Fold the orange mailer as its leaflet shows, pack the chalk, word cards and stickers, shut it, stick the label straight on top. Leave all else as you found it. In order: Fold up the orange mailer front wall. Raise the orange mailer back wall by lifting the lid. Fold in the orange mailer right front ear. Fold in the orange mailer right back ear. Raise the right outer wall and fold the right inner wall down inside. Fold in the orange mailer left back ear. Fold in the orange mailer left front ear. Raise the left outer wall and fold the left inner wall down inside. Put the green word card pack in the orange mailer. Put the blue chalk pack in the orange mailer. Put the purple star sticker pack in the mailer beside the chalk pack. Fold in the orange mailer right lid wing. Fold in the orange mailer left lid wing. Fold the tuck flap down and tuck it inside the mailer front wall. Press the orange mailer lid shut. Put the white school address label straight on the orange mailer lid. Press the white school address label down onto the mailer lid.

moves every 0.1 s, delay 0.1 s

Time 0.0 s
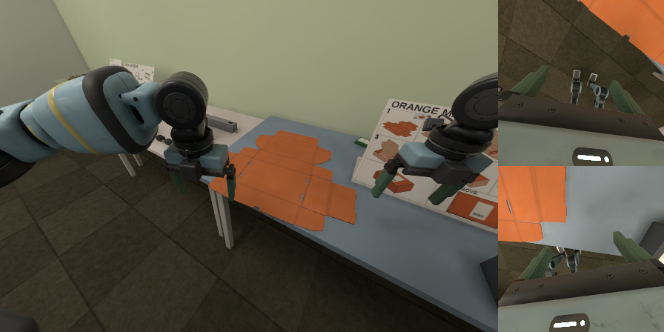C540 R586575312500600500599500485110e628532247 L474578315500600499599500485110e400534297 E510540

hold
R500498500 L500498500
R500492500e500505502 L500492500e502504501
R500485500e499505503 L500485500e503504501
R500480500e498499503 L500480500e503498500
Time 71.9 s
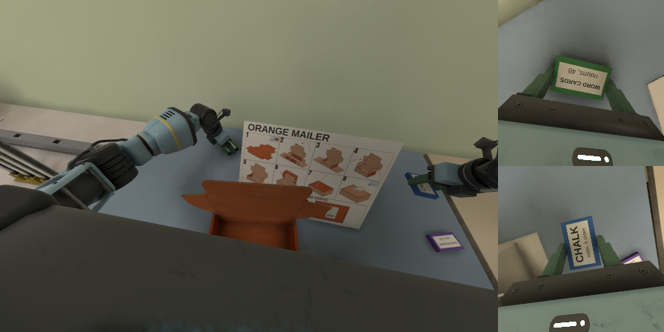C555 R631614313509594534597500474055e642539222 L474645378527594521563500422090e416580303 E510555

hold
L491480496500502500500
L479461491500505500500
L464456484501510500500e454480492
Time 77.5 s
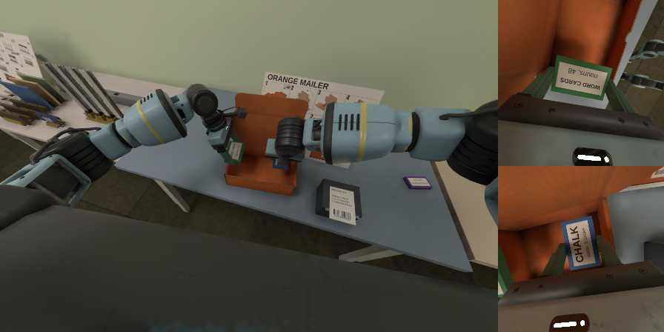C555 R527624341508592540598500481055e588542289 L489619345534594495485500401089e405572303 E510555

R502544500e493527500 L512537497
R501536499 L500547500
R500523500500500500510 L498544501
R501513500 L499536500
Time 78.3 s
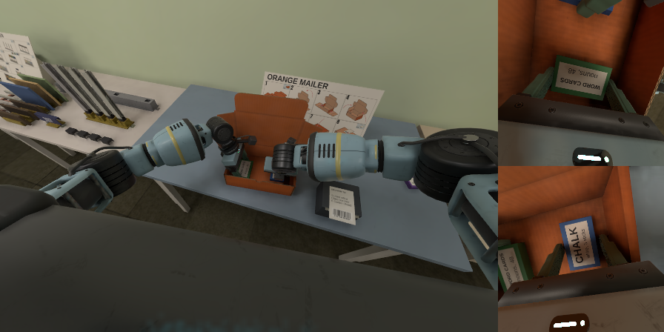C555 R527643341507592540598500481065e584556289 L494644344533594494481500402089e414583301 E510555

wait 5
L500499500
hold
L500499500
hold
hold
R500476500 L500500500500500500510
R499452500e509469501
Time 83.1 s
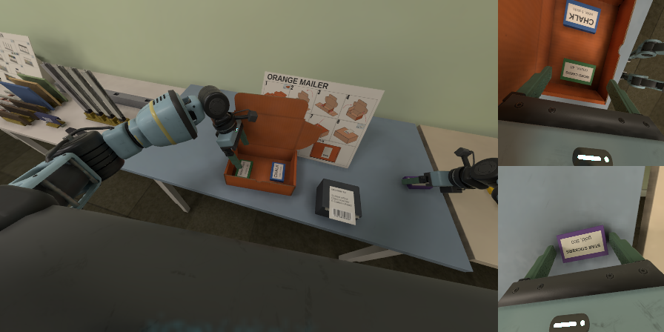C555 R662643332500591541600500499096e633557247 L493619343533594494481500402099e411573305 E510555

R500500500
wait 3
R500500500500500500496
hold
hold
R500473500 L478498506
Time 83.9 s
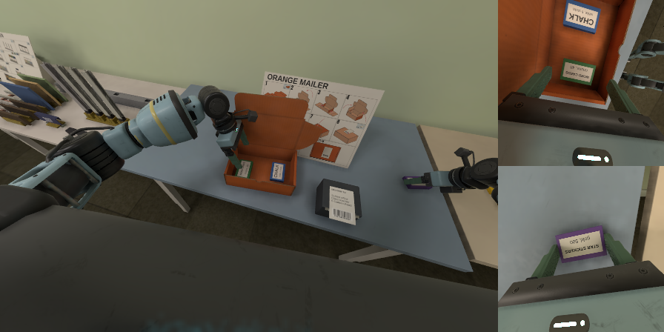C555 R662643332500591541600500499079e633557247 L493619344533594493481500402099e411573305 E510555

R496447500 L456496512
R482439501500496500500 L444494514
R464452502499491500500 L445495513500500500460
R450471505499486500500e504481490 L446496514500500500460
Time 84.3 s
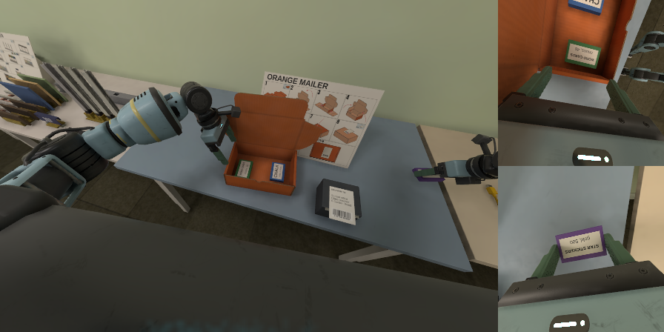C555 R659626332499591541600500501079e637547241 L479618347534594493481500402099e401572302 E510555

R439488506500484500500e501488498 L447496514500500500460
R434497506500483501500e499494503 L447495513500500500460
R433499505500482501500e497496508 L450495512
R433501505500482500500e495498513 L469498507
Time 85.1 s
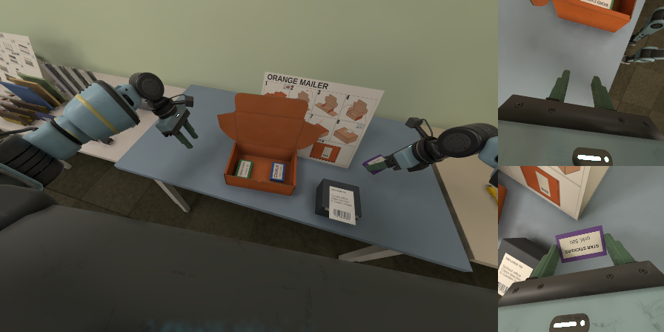C555 R606618335481591536588500548079e635540246 L447615355534594493481500402040e386567294 E510555

R434500504500483500500e483499530
R434500505500482500500e481497530
R435500505500482500500e477500533
R434500504500483500500e474502533
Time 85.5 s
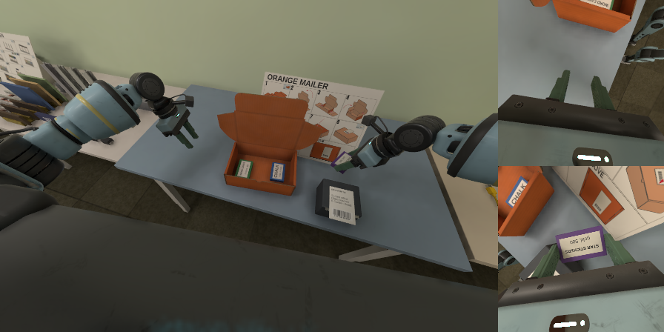C555 R577618337472591529572500570079e628540258 L447615355534594494481500402040e386567294 E510555

R434499504500483501500e471502533 L500500500
R435499504500483501500e468503533
R435501504500483500500e464506532
R434500505500482500500e460506531
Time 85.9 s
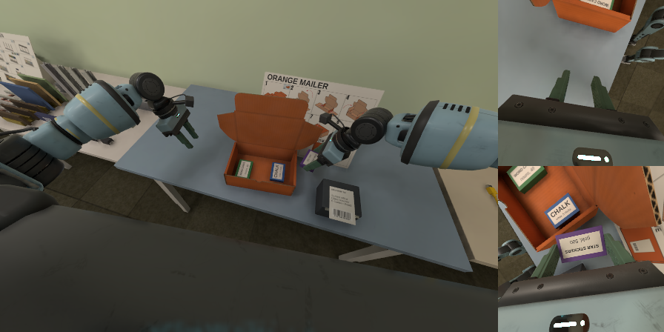C555 R548618338465591521552500586079e615540272 L447615355534594494481500402040e386567294 E510555

R434499505500482500500e457506529
R434501504500483500500e454509527
R439502504501484500500e454510522
R462518502501490500500e468517513
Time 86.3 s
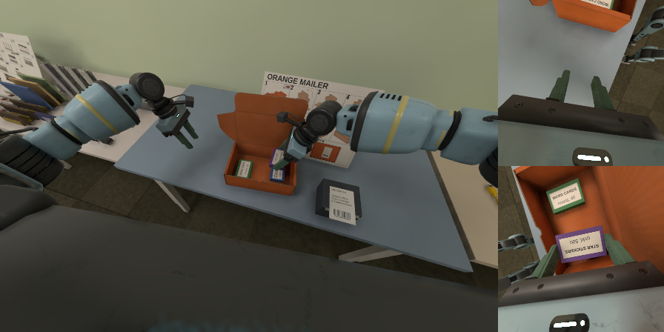C555 R520618340461592511527500596079e596543285 L447615355534594494481500402040e386567294 E510555

R488537501e484524504
R501547500e492528500
R502544500e492526499
R501537499500500500500e492522499
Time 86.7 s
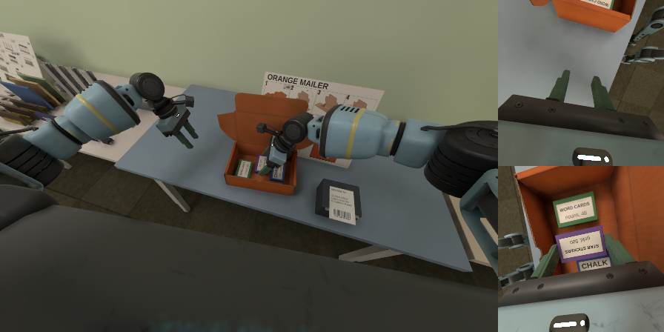C555 R510631341460591508519500598079e586553288 L447615355534594494481500402040e386567294 E510555

R501524501500500500510
R501512500
hold
hold
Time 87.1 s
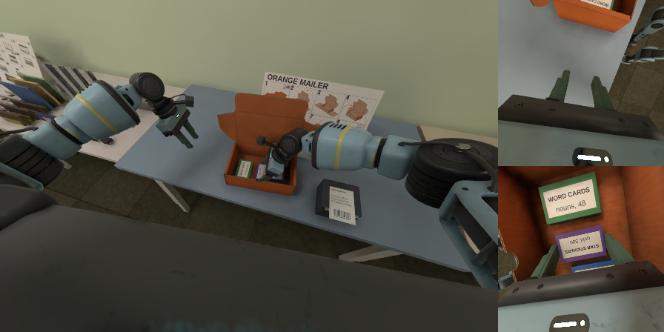C555 R510643340460591507518500598080e584560288 L447615355534594494481500402040e386567294 E510555

hold
hold
hold
hold
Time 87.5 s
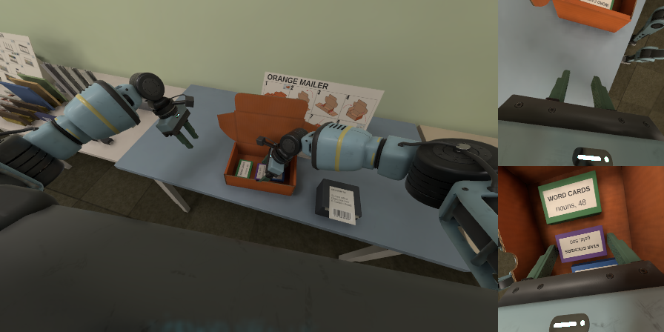C555 R510643340460591507518500598089e584560288 L447615355534594494481500402040e386567294 E510555

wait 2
Re501504499
Re503512496
Re504519494
Re503521493
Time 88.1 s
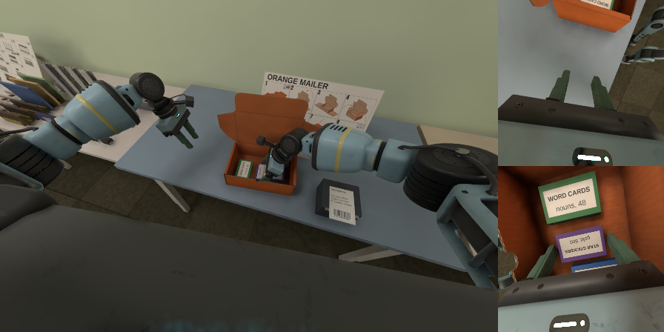C555 R510643340460591507518500598089e584562287 L447615355534594494481500402040e386567294 E510555

R500501500e502522492
Re501522492
Re499522491
Re498521491
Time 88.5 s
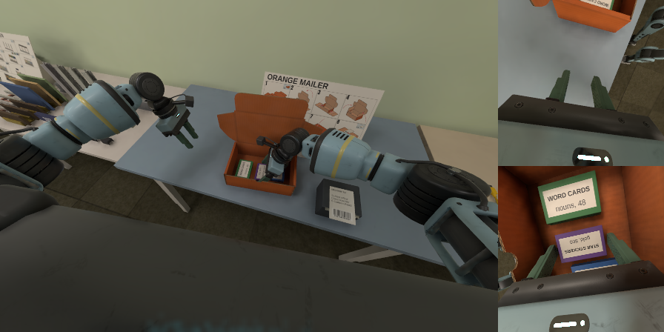C555 R510642340460591507519500598089e585571284 L447615355534594494481500402040e386567294 E510555

Re497520491
Re497516493
hold
hold
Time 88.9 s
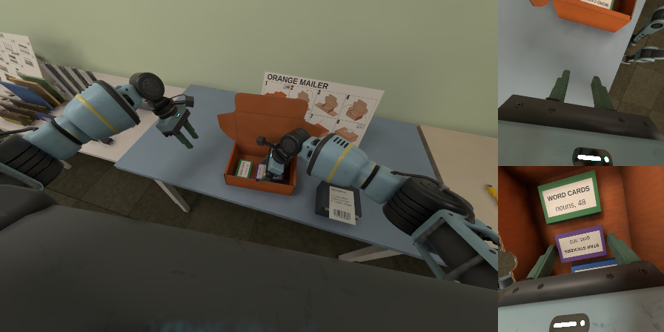C555 R510642340460591508519500598089e584580280 L447615355534594494481500402040e386567294 E510555

hold
R500472500 L513478497501500502500
R501445500 L526456494502500503500
R506434499501500501500 L532445493503500503500e512479516
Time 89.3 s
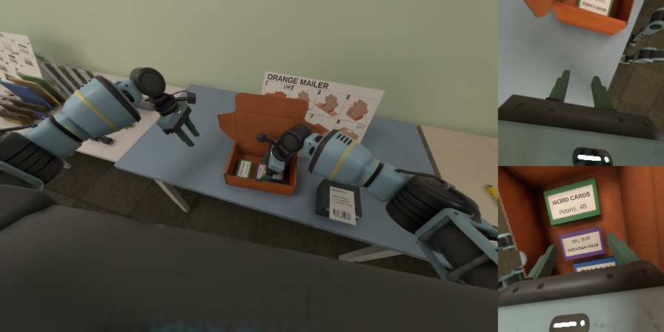C555 R510634340460591508519500598089e586578280 L451609354532595495481501402040e387566295 E510555

R514442497500500502500 L532448494502500504500e517478518
R531452495501500505500 L531449501502500504500
R548462493502500508500 L530453510502500503500
R557468491503499509500 L526470526
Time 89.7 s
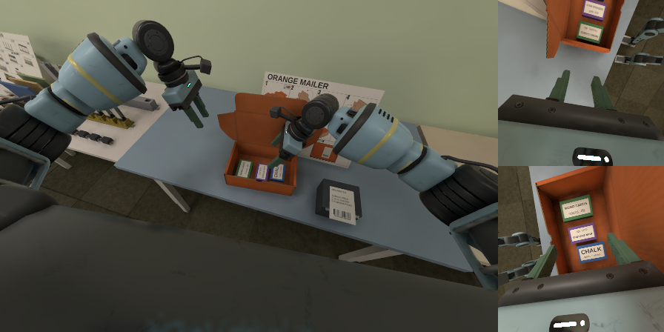C555 R520611339456589510519499598089e596569280 L464586354527596498481503402040e394556303 E510555

R557468492503499510500e546491468 L520488539
R555468492503500510500e541489467 L515514535
R555468493503500509460 L513530524
R555469497503499509460 L508526512
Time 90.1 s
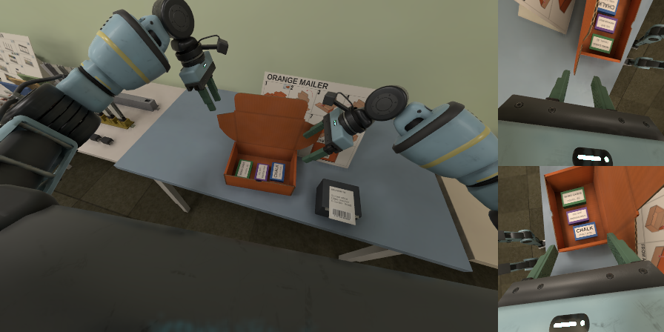C555 R544598336443581514519497598089e616565267 L472585367526597498481503402040e409551310 E510555

R553471504502499508460
R541479523501500506468
R524492539
R501511541500500501500 L499502501
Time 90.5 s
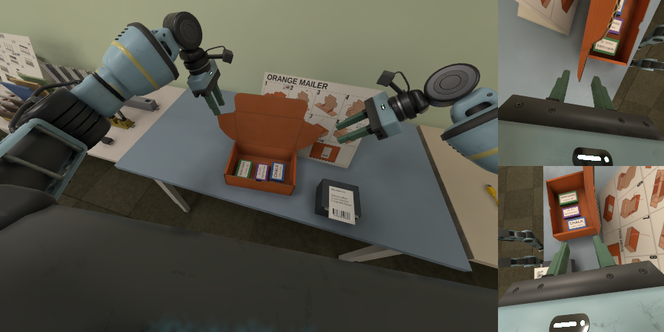C555 R564587342435574515519496598041e623562260 L474589370526597499481504402040e412554312 E510555

R485524532
R486521518
R494508506
hold
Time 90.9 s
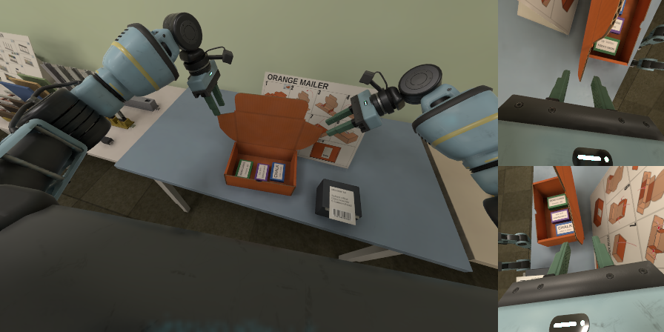C555 R561594353434574515518496598041e614564269 L474589369526597499481504402040e413554311 E510555

hold
R486517504500500499483e495504504 L505520501500500500484
R474530507500500499460e488510507 L510536501500500500460
R479524505 L507530500
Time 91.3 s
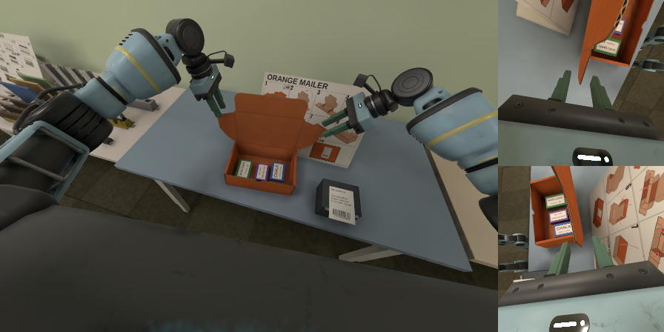C555 R557598354435575515518496598032e613564270 L475595369526597499481504402029e413555311 E510555

R493506503
hold
R500500498501502500500 L501499498500498499500
R500501495502511500500 L501500496501490499500
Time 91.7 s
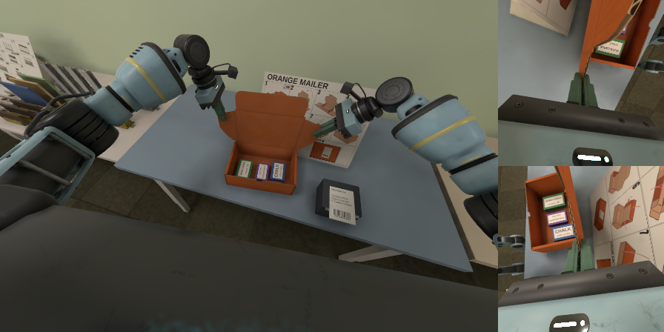C555 R553602355435575516519496598002e610567272 L476599369526597499481504402002e414558311 E510555

R499502490503521500500 L501500491503481498500
R498502487504525501500 L502500488503476497500
R497503486504526501500 L502500488503475497500e481505492
R496503488504526501500 L503501490502475497500
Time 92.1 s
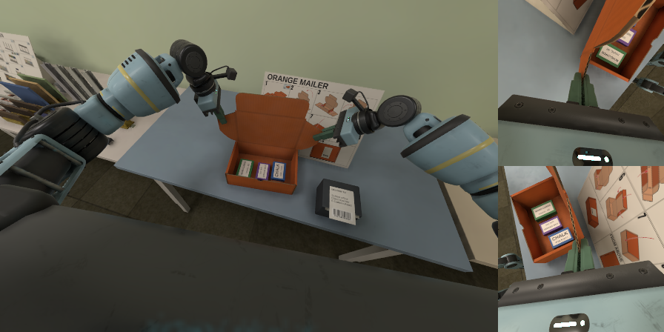C555 R553602351443573538547492588002e619569263 L477599366527596511510509401002e407561308 E510555

R495503489504525501500 L504502490502475496500
R495504489504525501500 L504502490502475496500
R494504490504525502500 L505502490502475496500
R493504492504525502500 L506502491502475495500
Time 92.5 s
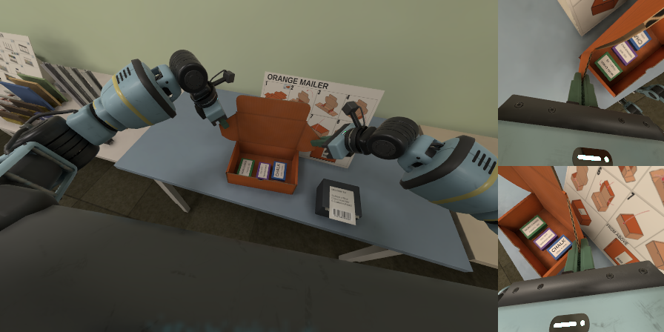C555 R551603345459568561577489563002e624571254 L479600361526593525545512411002e402564305 E510555

R493505493504525502500 L507502491502476495500
R493505494505526503500 L507502492502476494500
R493505495505526503500 L508503492502475494500
R493505497504525503500 L508503492501476494500
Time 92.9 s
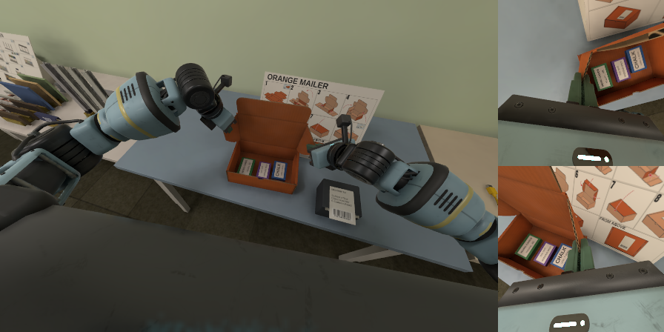C555 R547604342482561577595490529002e619582253 L482601357521590538574511434002e402568303 E510555

R493505498504525504500e469525512 L509503493501476493500e509507501
R493504498505526504500e466523512 L510503494501476493500
R493504498505527504500e462523513 L510502495501476492500
R493504500505526504500e460520513 L510502495501476492500
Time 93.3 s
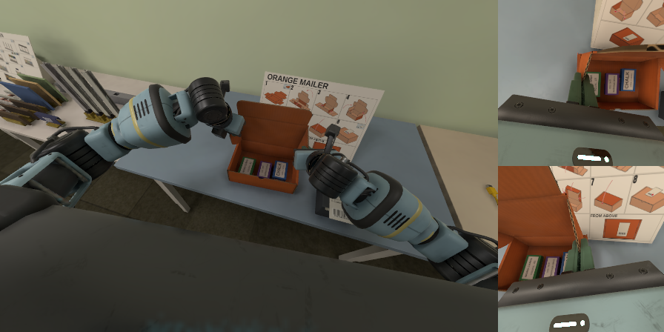C555 R544605340508555583600497492002e606593257 L486603354514587548593504464002e406572304 E510555

R493505500506524504500e461518510 L509503496502477492500
R495507498508520503500e469515504 L507504494505482492500
R497510495511515501500e480513497 L503507492509487493500
R500514491516505496500e498512487 L498511489515496494500
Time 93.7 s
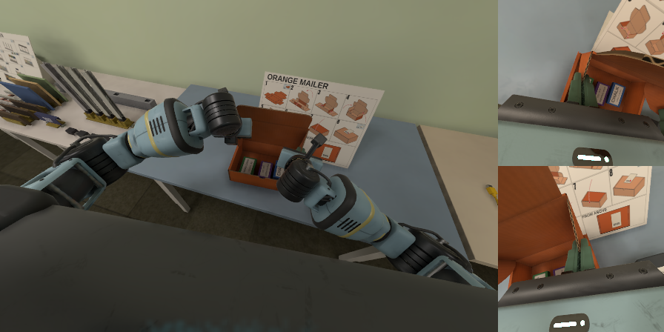C555 R540607340530547583592507462002e591600260 L490605352509582557600494493002e412577304 E510555

R502518487520497491500e512510479 L494515487521503497500
R504521486521493488500e519507477 L491519486524508500500
R505520488518492487500e517503480 L491517488522509501500
R504514494510495491500e510501489 L494511493513506501500
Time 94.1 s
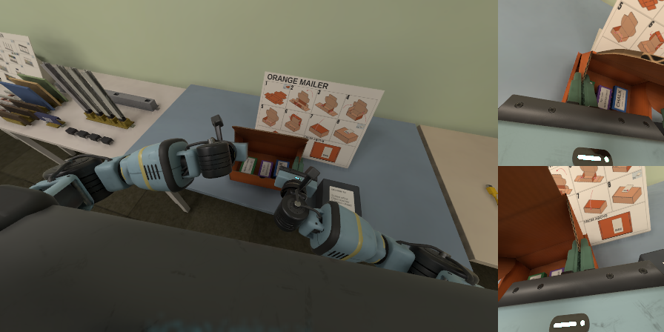C555 R540613335528518594595507470002e595604253 L487611347516561578599494484002e404584297 E510555

R503507498
R503503500500502499500
hold
L499499500500499500520
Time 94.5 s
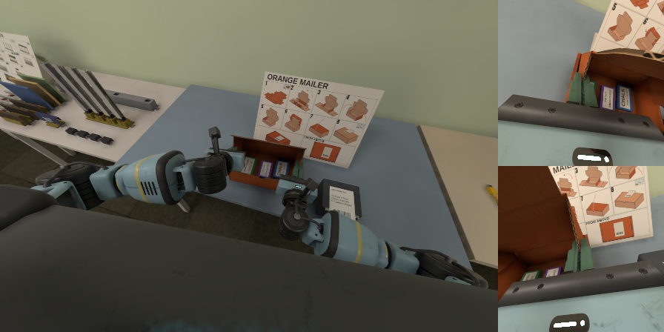C555 R540615333525510596597504474002e598605250 L487613345519555582598496480002e400586293 E510555

hold
hold
hold
L500499497
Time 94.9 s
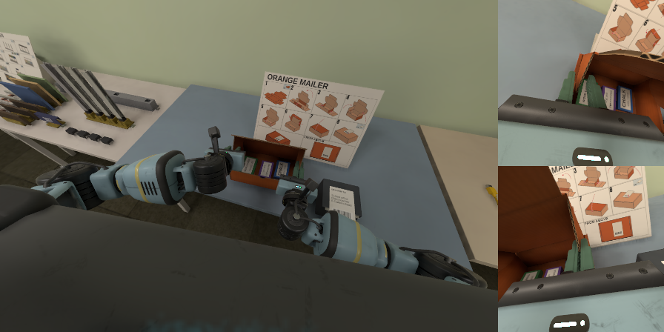C555 R541615333526510596596503473002e597605250 L486613345518554582598496481022e400586293 E510555

L495489483
L488477472500501501500
L474470487500503502500
L465470511499505504500e462466495
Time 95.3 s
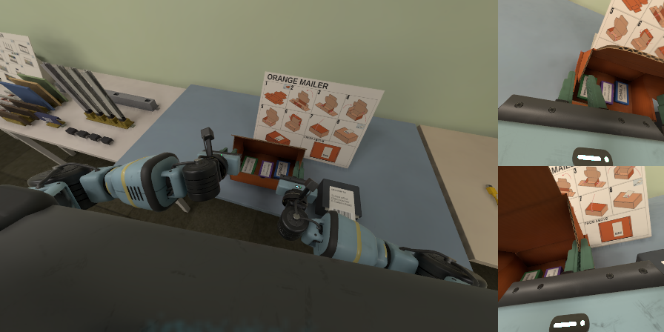C555 R541616333526510596596503473002e597605250 L483606338519555581598497480022e397585292 E510555

L474471523496513510500
L491472524494520516500
L501474523494523518500
L504475521494524518500
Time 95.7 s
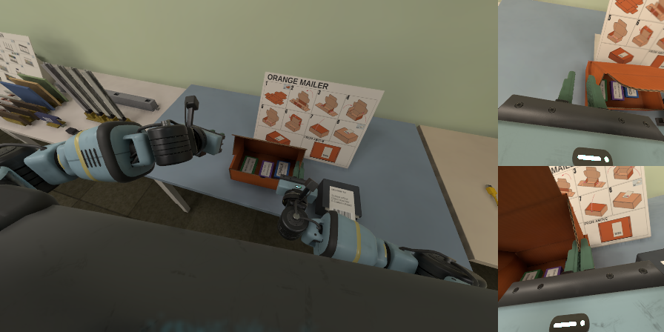C555 R541616334527510596596503473002e597605250 L474594347525563573591511459022e385570292 E510555

L505477519493524518500
R500501501 L508479516493523518528
L516485509493523518500
L524490501493524518500
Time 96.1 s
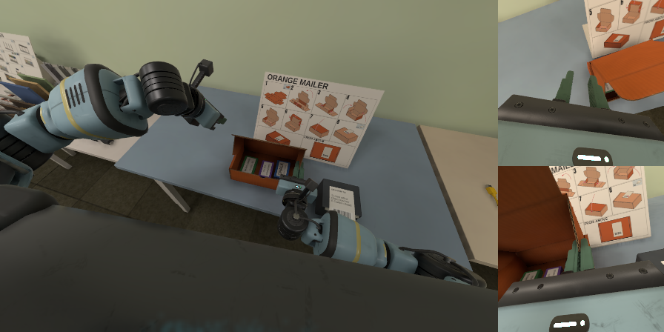C555 R541616334527510596596503473002e597605250 L477584355530577557567526430035e387557298 E510555

L533495494494524518500
L539498489494523518500e544483523
L542500487494523518500e549482522
L542500487494524518500
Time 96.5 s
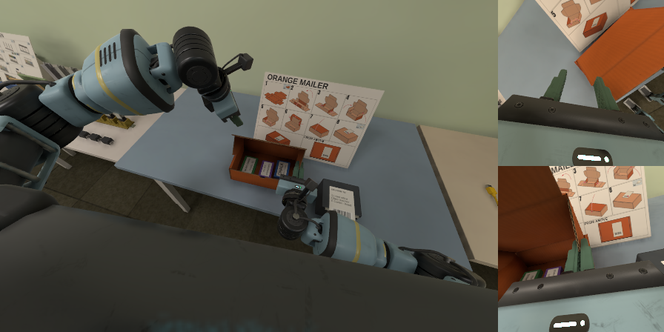C555 R541616334527510596596503473002e597605250 L492582352524589539530532410050e403550308 E510555

L540501487493523518500
L539500487494522517500
L532507482495520515500
L523514477496516512500
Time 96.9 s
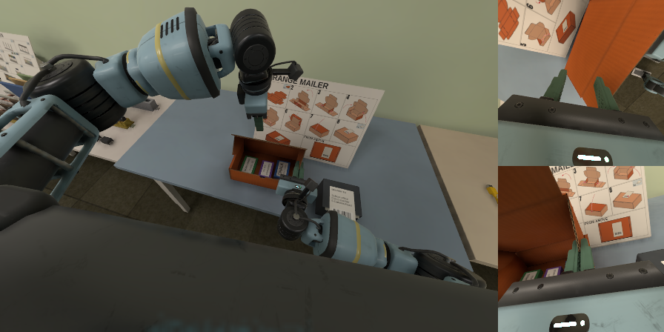C555 R541615333527510596596503473002e597605250 L509582346511596524490525404050e426543315 E510555

L510522475497509507500
L500527478497503502500
L496532487497500500500
L498535496495499501507
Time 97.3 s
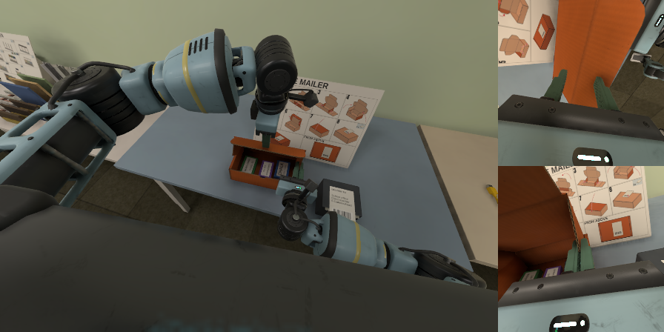C555 R541616333527510596596503473002e597605250 L512591337505598519477519405050e434545315 E510555

L502533508492500502500e507514498
L504529514490500502500e513510498
L502519512
hold
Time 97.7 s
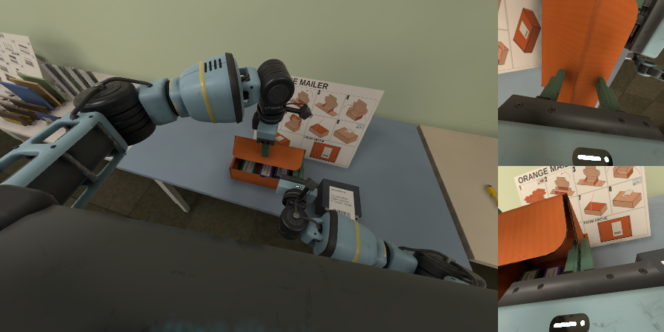C555 R541616334527511596596503473002e597605250 L513604340502600507476507403056e437551315 E510555

hold
hold
L501506503500501500504
L501510505500502500500
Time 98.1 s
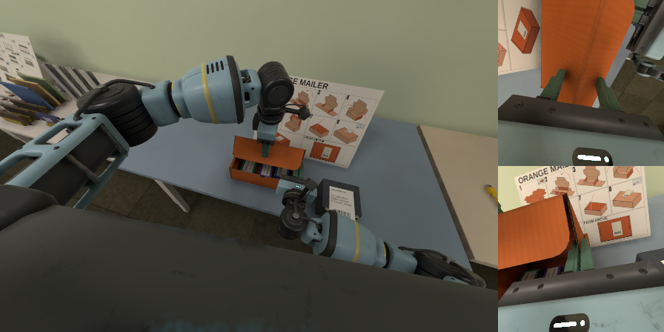C555 R541616334527511596596503472002e597605250 L513604340502600507476507403058e438552315 E510555

L501511506500501500493
L501510506501500500487
hold
hold
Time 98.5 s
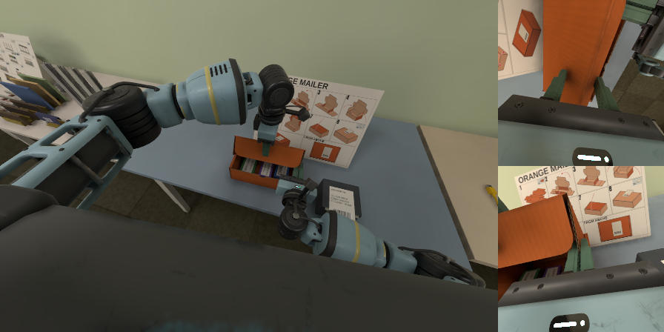C555 R541616334527511596596503472002e597605250 L514607342502600507474507404050e439553314 E510555

hold
R500499500501500500512
hold
hold
L500506500
